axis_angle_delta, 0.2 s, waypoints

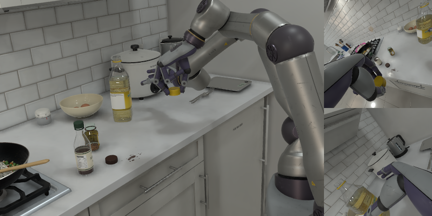R 558 -497 1088, 97 -6 -22, -6 -100 0, 106, tips 17 -12 136, 28 115 137, 5 116 138, -18 116 134. L 411 -135 1158, 0 -1 -100, -99 -14 0, 27, tips 17 -28 137, 24 -72 138, 6 -72 137, -11 -27 71. Camera 286 935 1505, 14 -92 -35, -99 -13 -7

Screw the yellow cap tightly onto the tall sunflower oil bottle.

right position: 2.4 0.7 -0.9; rotation: 0.11 -0.65 0.75 0.8; thumb: 0.0 0.0 0.0; index: 0.0 0.0 0.0; middle: 0.0 0.0 0.0; ring: 0.0 -0.1 0.0
left position: -2.1 11.1 9.5; rotation: 0.03 0.02 1.00 22.5; gripper: 1.3; thumb: 0.3 -3.3 -1.2; index: -0.2 1.9 -0.6; middle: 0.0 1.5 -0.6; ring: 0.0 0.0 0.0
